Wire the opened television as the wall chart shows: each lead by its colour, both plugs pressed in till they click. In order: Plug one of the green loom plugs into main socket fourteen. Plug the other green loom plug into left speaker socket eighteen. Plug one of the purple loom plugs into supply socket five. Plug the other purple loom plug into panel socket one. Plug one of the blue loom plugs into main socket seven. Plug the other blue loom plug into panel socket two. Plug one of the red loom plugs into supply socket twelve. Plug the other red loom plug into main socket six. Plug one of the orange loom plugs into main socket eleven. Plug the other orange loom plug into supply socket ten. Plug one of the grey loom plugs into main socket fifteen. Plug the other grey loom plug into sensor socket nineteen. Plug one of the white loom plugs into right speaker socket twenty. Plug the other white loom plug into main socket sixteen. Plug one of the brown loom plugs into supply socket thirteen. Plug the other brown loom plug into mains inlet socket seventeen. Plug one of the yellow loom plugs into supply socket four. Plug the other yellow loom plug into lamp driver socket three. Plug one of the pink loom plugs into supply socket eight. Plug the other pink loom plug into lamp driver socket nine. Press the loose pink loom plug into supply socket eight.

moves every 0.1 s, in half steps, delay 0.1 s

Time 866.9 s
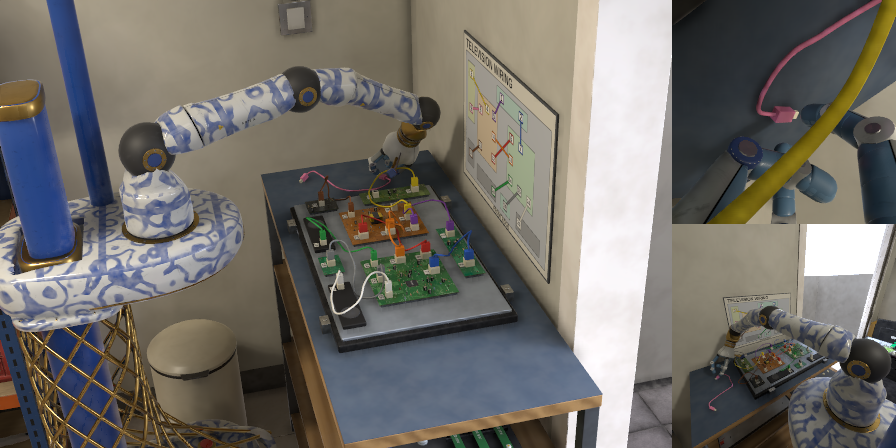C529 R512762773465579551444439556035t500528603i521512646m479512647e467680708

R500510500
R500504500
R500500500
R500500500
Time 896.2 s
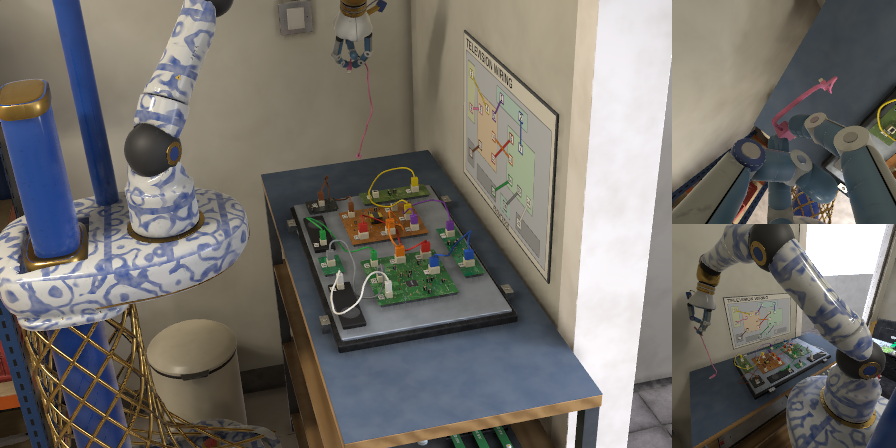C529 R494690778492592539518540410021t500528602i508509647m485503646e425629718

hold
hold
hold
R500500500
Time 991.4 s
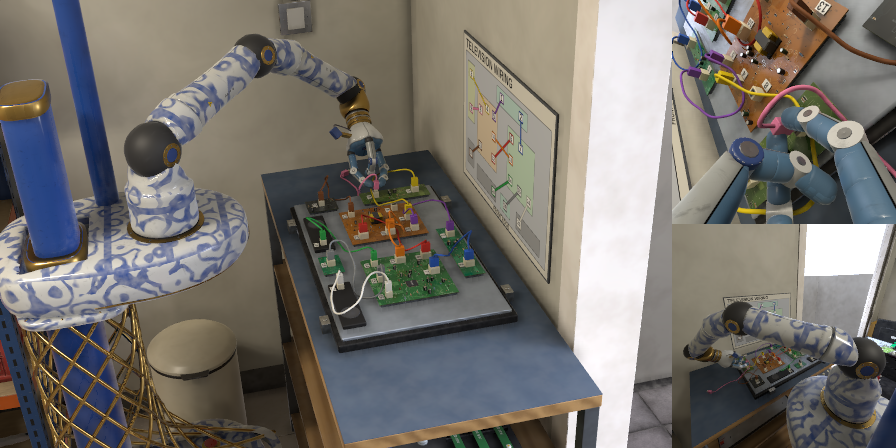C529 R503751738518561423477579557018t500528602i511500647m488500648e442670738

hold
R500502497508502500500
R500500497517502502500
R501498496527502506500
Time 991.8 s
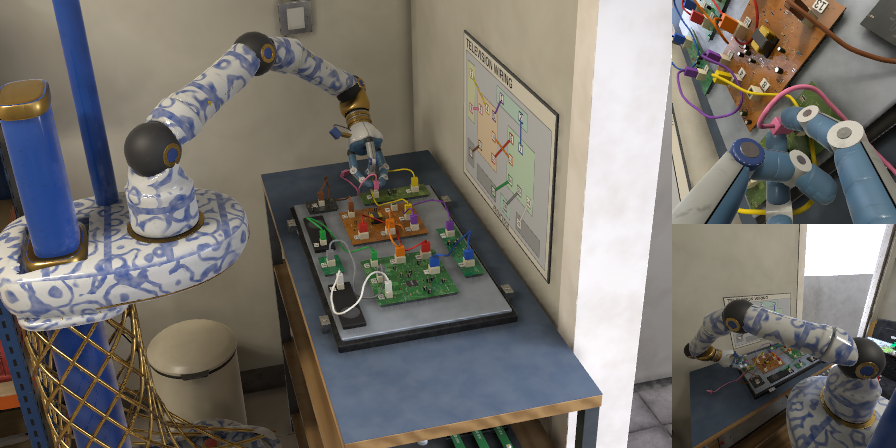C529 R503751738517564425477576561018t500528602i511500647m488500648e442669738

R501500496539502508500
R500500494544504508500
R498500493547504511500
R498500493549504512500
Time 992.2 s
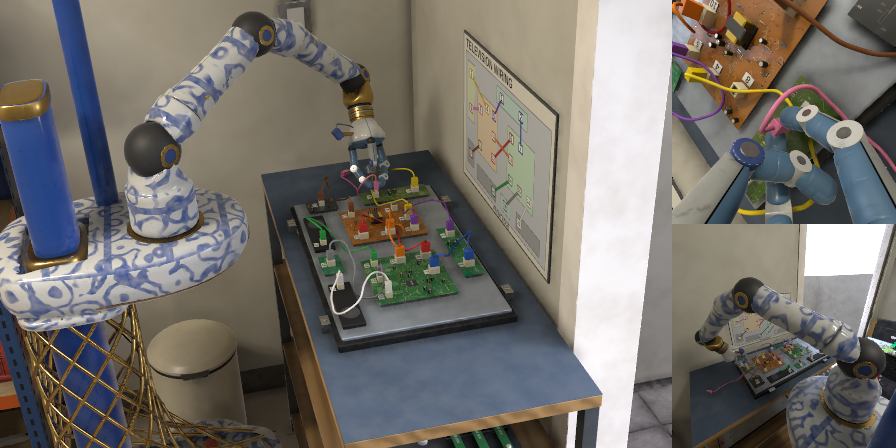C529 R503751737512583446475555580018t500528602i510499647m488499648e444655729

R500500494550504511500
R500502494549504509500
R500502494547504511500
R501500493543504509500
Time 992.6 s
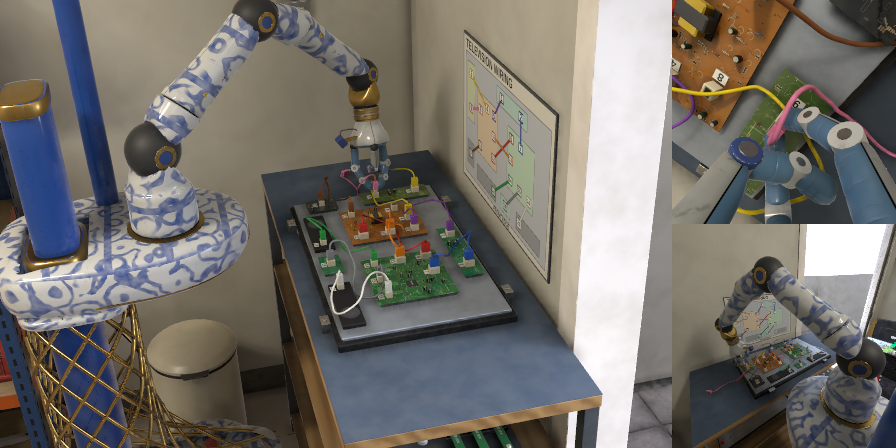C529 R503751737504598479475522594018t500528602i510501647m487498648e447642714

R501502493539504508500
R501502496531502507500
R500502497519500503500
R499504501503500503500
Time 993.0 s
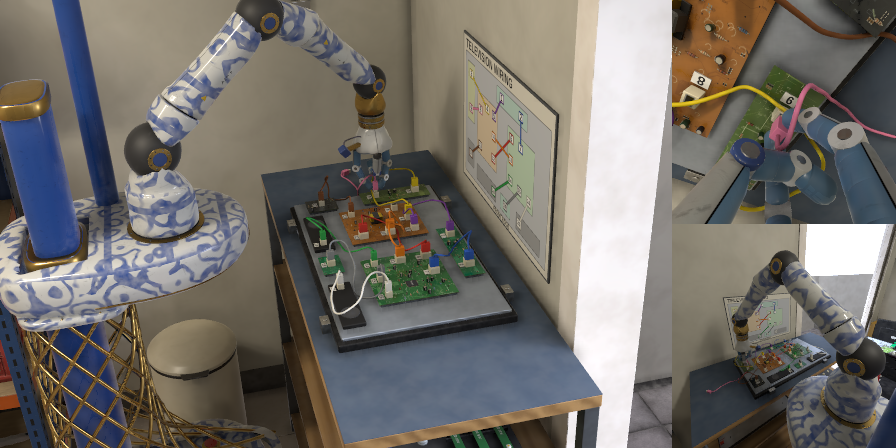C529 R503751737499600503476497597018t500528602i510501647m487498648e451637700

R499504504492500500500
hold
R499502501496500499500
hold
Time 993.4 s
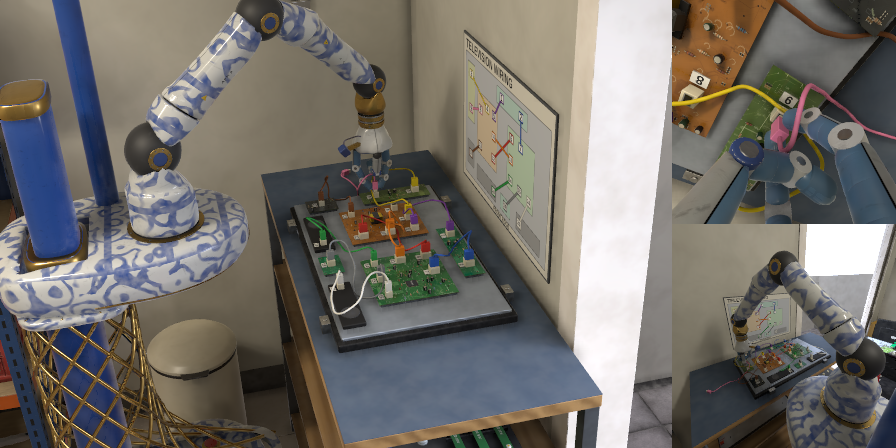C529 R503751737500600500476500597018t500528602i509502648m487499648e451637701

hold
hold
hold
R497500500
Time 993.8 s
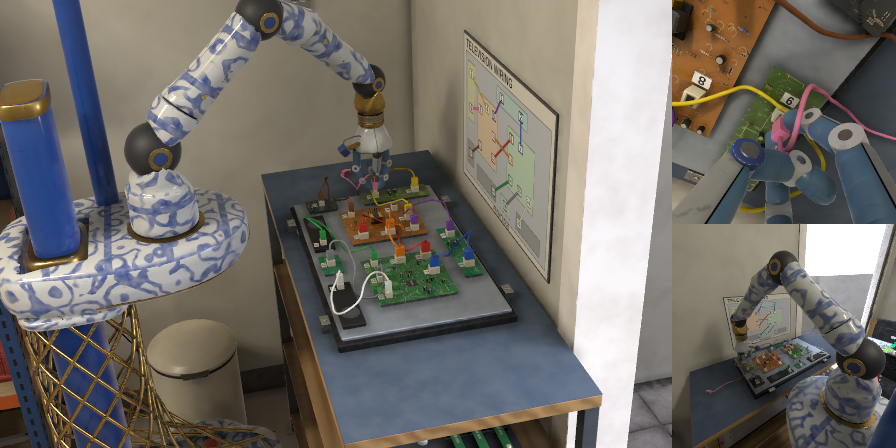C529 R503751737500600500476500597018t500528602i510503648m487499648e451637701

R497500500501498501500
R499500501499494504500
R500500500497490506500
R500500500497486506500
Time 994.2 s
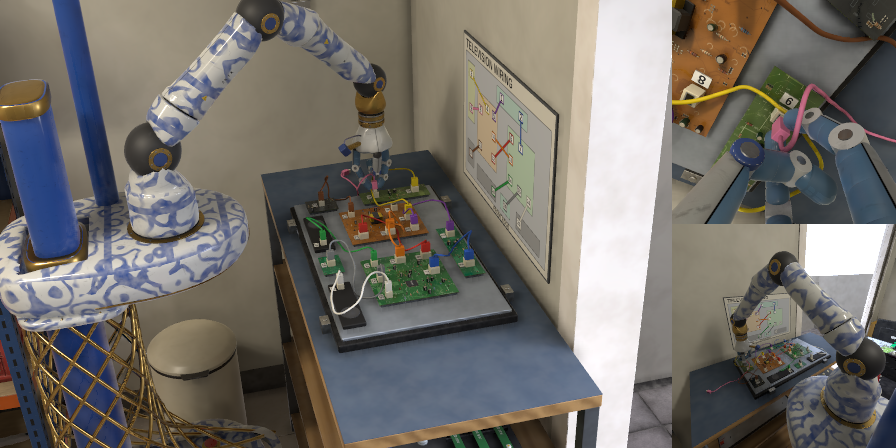C529 R503751737498600499472500596018t500528602i510503648m487499648e451638701

R500500500497488506500
R500502500
R500504500500500500500
hold
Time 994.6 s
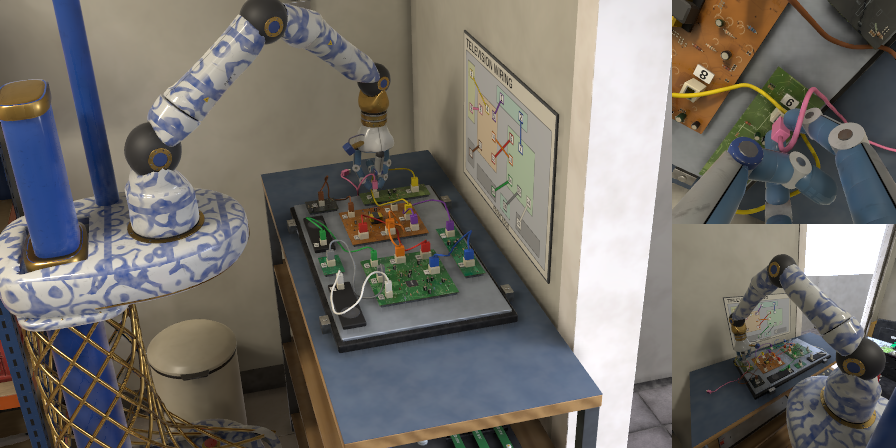C529 R503751737495600498467501594018t500528602i510503648m487499648e453639701

hold
R500500500
hold
R500500500
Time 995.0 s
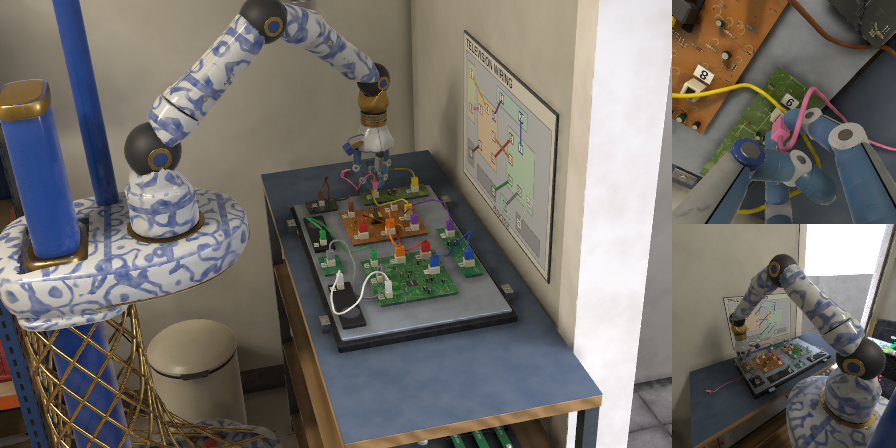C529 R503751737496600498467501595018t500528602i510503648m487499648e452639701

hold
R501502501
hold
R500504500
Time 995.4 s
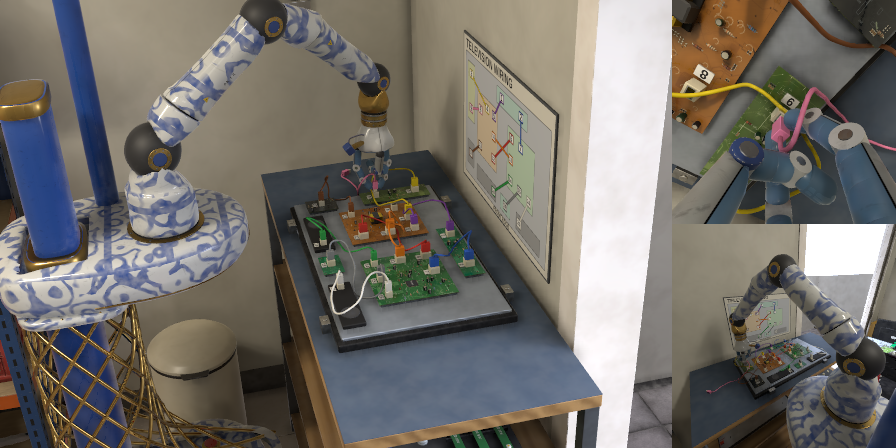C529 R503751737496600498467501595018t500528602i510503648m487499648e453639701

hold
hold
R500500500
R500496500
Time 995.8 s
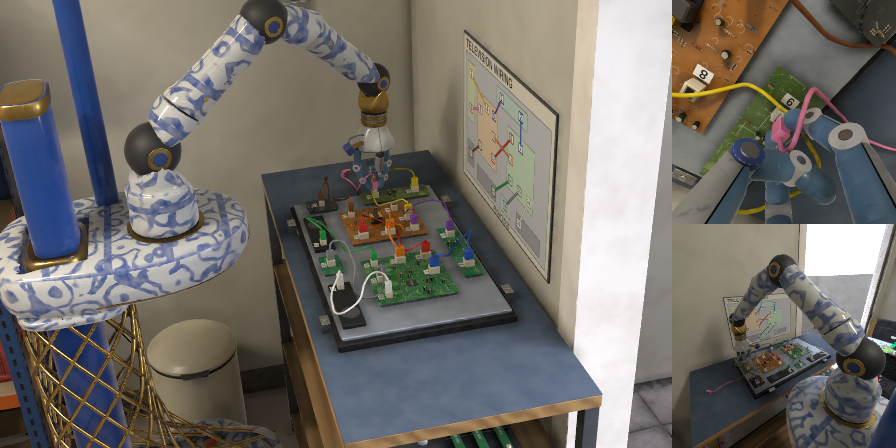C529 R503751737496600498467501595018t500528602i510503648m487499648e453639701

hold
hold
hold
R503498500
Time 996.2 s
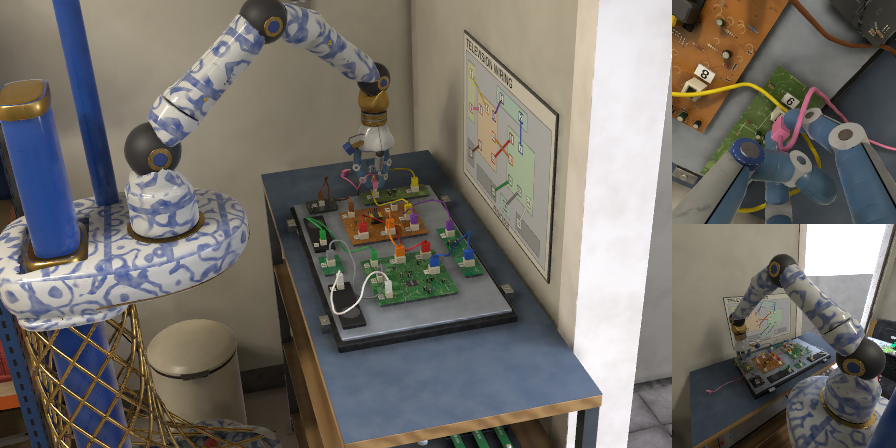C529 R503750737496600498467501595018t500528602i510503648m487499648e452639701

hold
hold
hold
hold
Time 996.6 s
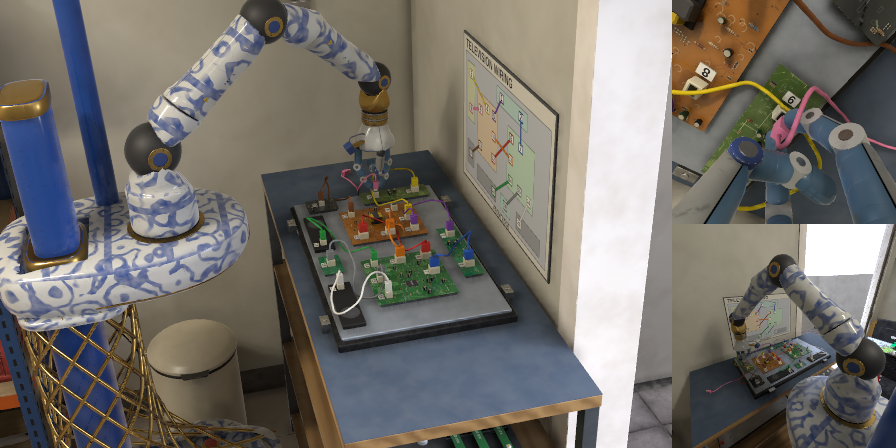C529 R503750737496600498467501595018t500528602i510503648m487499648e453639701

R501500501493500499500
R500500503487498496500
R499500504486496498500
R499498501489496498500
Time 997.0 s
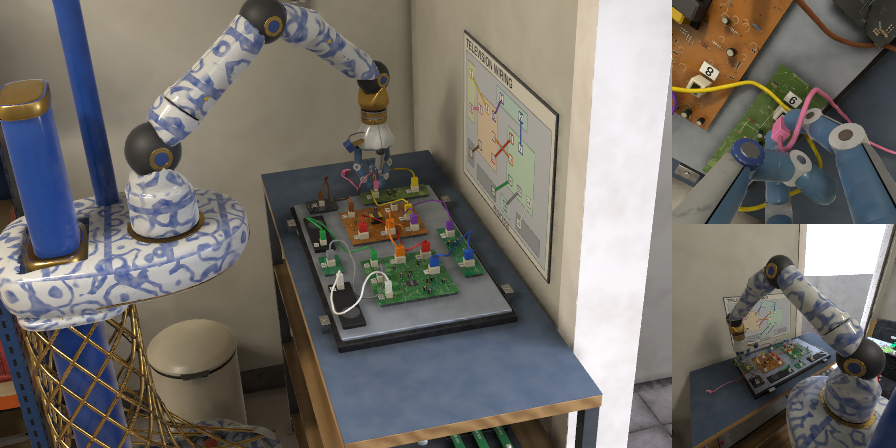C529 R503750737497599490466508594018t500528602i510504648m488499648e452640704

R500500500491498498500
R500500500
hold
hold
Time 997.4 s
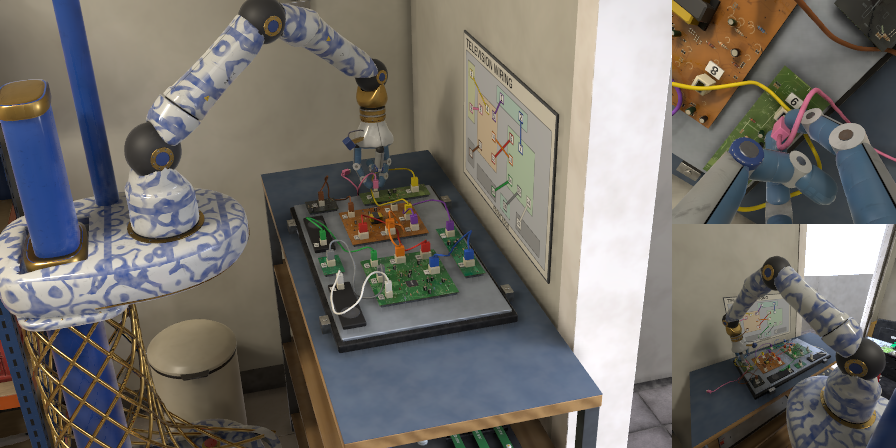C529 R503750737498599487465512593018t500528602i510504648m487499648e451641706

hold
R501502499
R501504499
R500504500
R499504499
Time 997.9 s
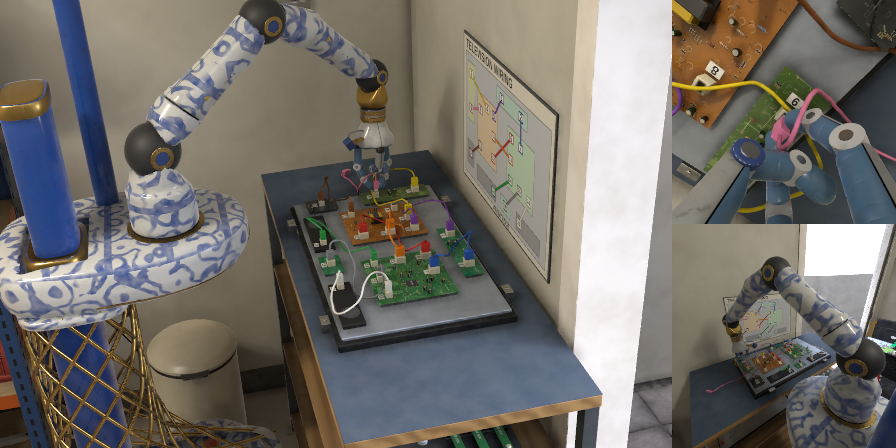C529 R504751737498599487465512593018t500528602i510504648m487499648e451641706

R499506499
R500506500
R500506500
hold
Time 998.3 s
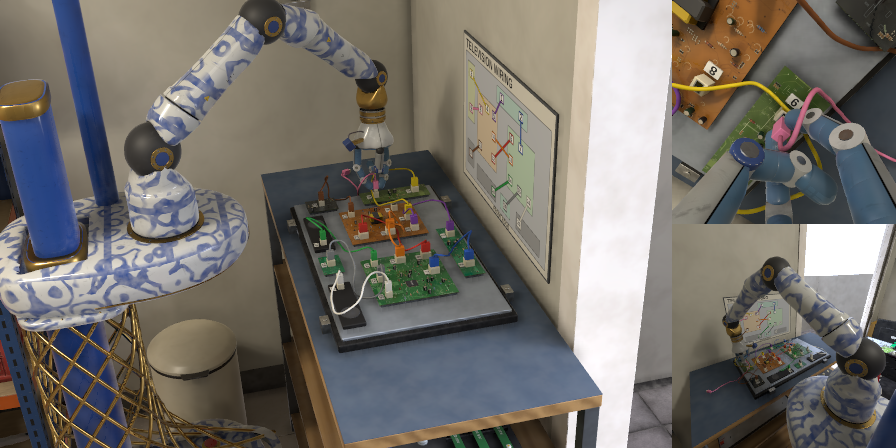C529 R503751737498599487465512593018t500528602i510504648m488499648e451641706

R500506497
hold
hold
R501504499504498501500
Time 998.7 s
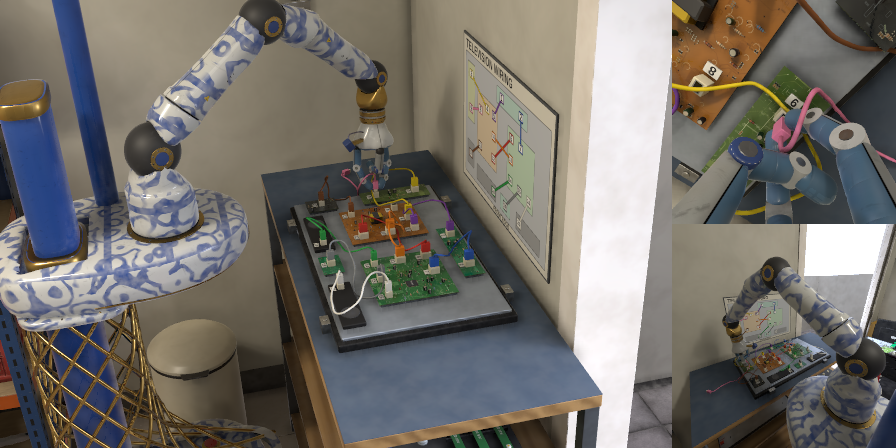C529 R503751737498599487465512593018t500528602i510504648m488499648e451641706

R500502497507494501500
R498504496508492497500
R498504496507492493500
R498504496507494495500
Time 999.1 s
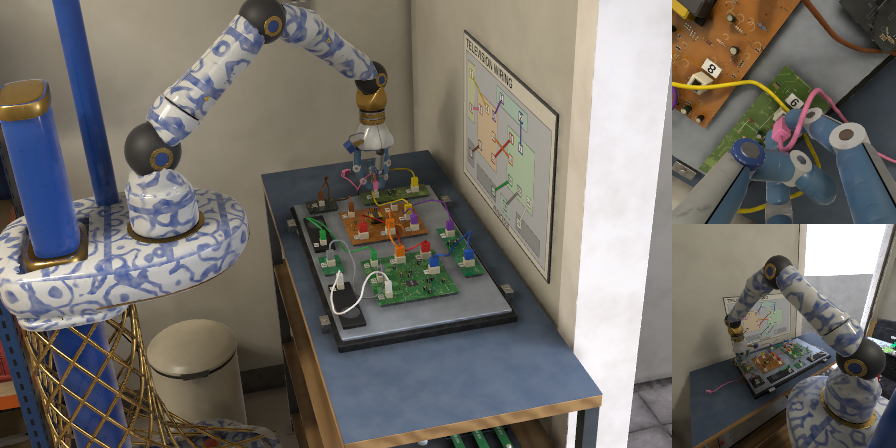C529 R503751737499600491462508592018t500528602i510504648m488499648e451640704

R500504497504500501500
R503504500500506511500
R506506500498508517500
R503506500496500510500
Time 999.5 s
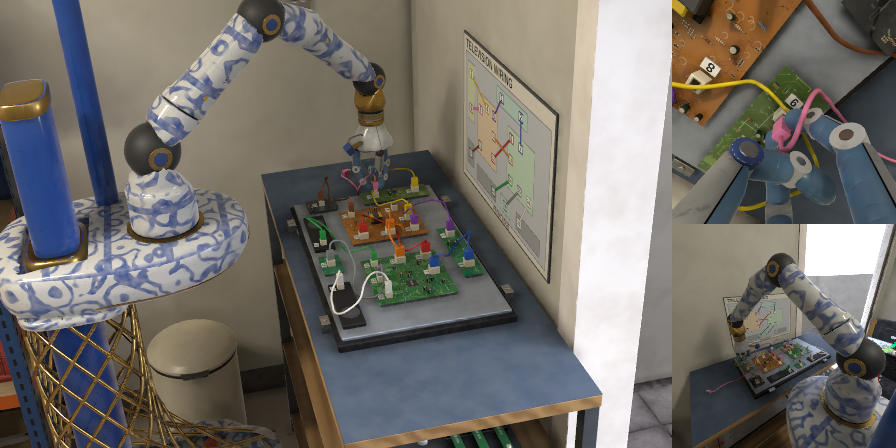C529 R503751737496600494462505592018t500528602i510504648m488499648e453641702

R500506500496494502500
R499506499498498496500
R499506499501502493500e489490509
hold
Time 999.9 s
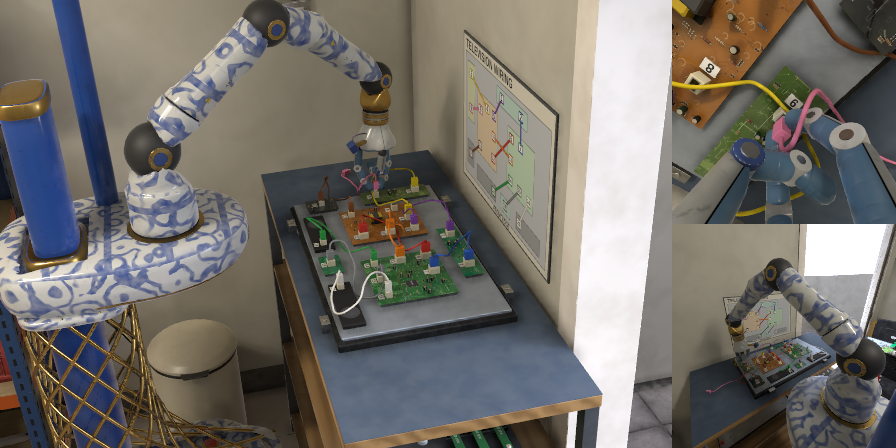C529 R503751737495600492461506592018t500528602i510504648m488499648e453641703

hold
hold
Rt500491517
Rt500489520
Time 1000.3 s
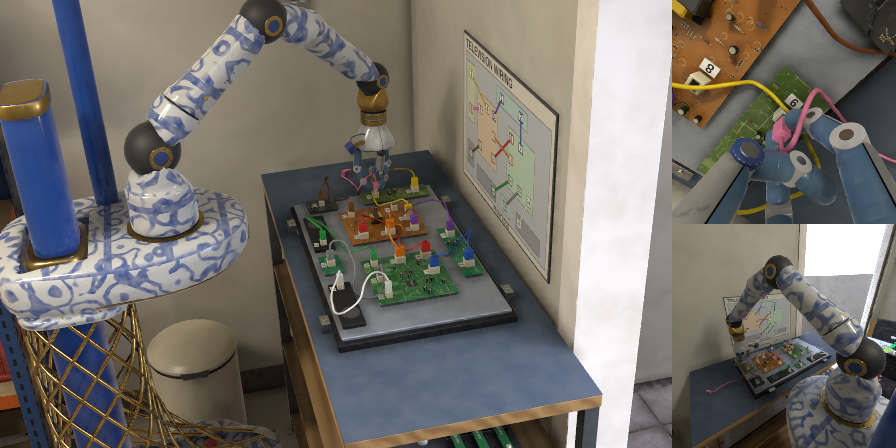C529 R503751737497600492462506592018t500528602i510504648m488499648e452640704

Rt500490518
Rt500494510
Rt500497506
Rt500498505
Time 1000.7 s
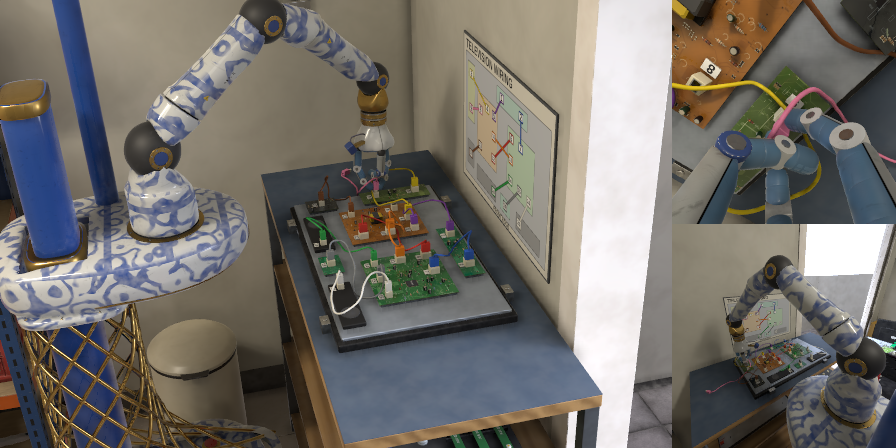C529 R503751737497600492462506592011t500518621i510503648m488499648e452640704

Rt500498505
hold
hold
hold
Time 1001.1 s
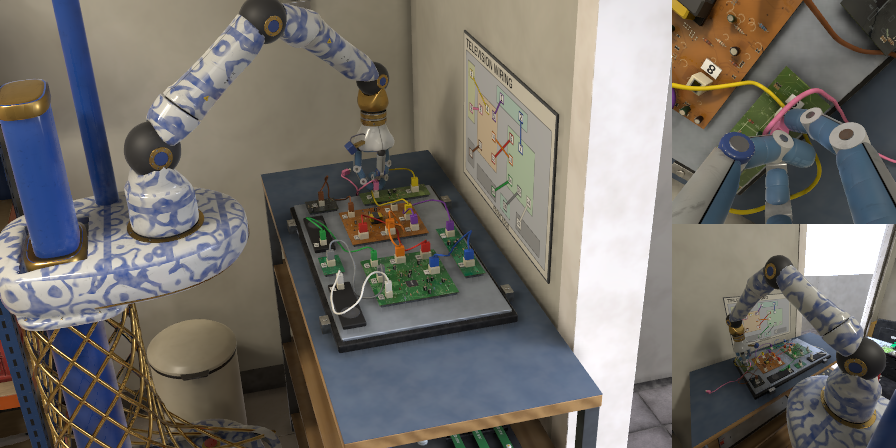C529 R503751737497600492462506592011t500517626i510503648m488499648e452640704

R500508500
R500510500500502497500
R499510499500506497500
R497510500500506497500
